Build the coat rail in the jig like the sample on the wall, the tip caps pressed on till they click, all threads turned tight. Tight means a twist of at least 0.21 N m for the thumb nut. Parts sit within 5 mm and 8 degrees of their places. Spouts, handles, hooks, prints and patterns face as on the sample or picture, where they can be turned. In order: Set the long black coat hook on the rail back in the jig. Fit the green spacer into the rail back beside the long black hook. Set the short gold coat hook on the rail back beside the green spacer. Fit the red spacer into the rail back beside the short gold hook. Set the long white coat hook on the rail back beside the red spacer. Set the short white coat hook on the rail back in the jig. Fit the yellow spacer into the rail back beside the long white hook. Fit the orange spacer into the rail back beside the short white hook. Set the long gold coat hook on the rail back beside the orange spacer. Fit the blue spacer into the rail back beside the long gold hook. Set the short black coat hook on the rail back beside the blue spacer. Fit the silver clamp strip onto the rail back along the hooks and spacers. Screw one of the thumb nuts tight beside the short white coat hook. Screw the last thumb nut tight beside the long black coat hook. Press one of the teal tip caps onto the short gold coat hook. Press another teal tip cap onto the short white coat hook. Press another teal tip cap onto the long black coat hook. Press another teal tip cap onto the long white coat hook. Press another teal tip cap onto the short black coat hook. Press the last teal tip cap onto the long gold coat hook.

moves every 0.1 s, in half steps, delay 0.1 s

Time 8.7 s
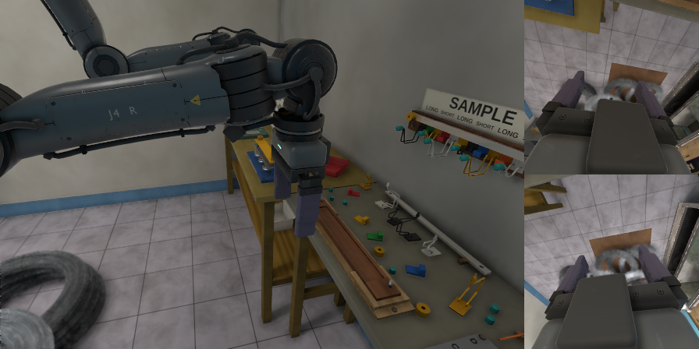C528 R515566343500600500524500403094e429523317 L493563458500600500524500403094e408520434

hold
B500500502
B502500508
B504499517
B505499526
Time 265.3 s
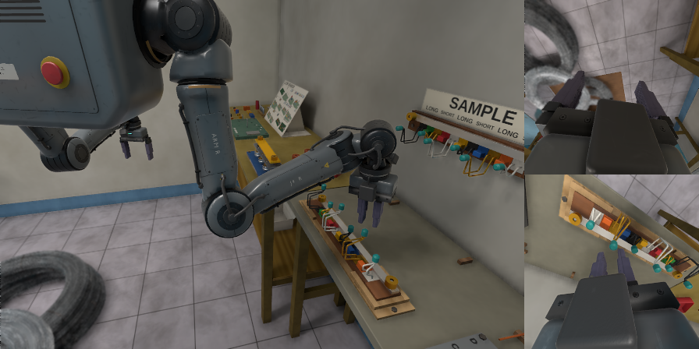C528 R571603391513599500420510559038e488581369 L371622523500600500599500485094e361580435

R564450516500500481500
R556462509499500483500
R538474506500500487500
R522486503
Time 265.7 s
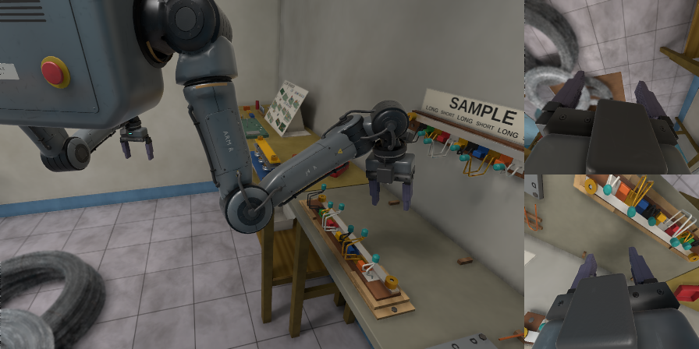C528 R584594393526597500422521559060e496580370 L371622523500600500599500485094e361580435

R512494502
R504498501
hold
hold
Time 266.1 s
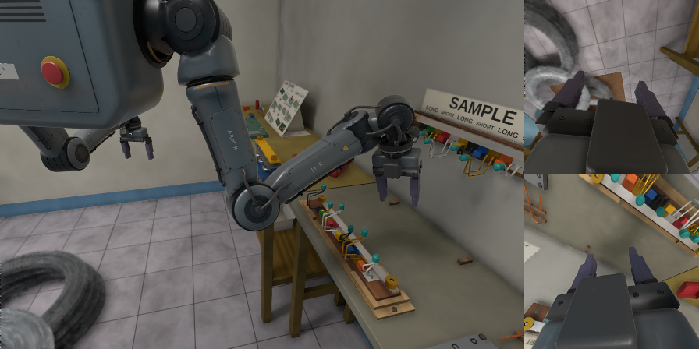C528 R586592394527596500423522559060e497579371 L371622523500600500599500485094e361580435

hold
hold
hold
hold
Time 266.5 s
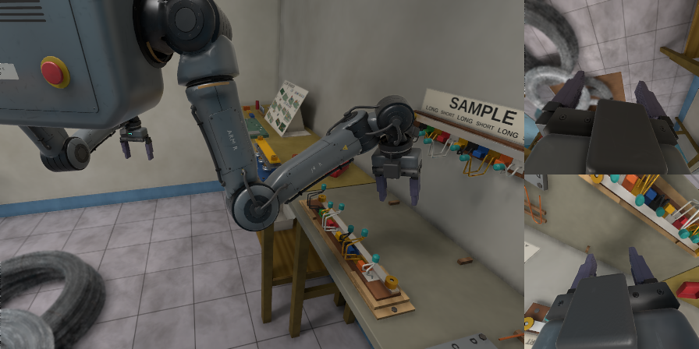C528 R586592394527596500423522559060e497579371 L371622523500600500599500485094e361580435

hold
hold
hold
hold
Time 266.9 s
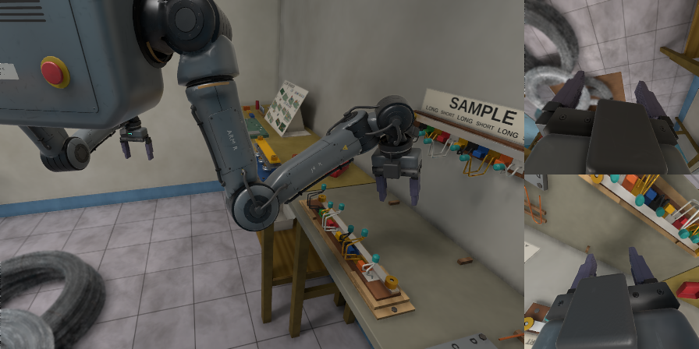C528 R586592394527596500423522559060e497579371 L371622523500600500599500485094e361580435

done
